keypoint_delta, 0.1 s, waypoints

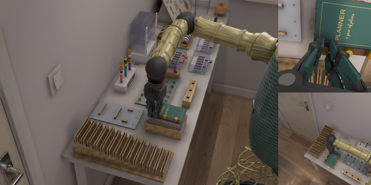R 77 970 1050, 0 100 0, 87 0 -49, 13. Base. Camera 1091, 1 64 77, 100 -1 0

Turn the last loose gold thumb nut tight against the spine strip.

R500500500512501495488501506 B501500500
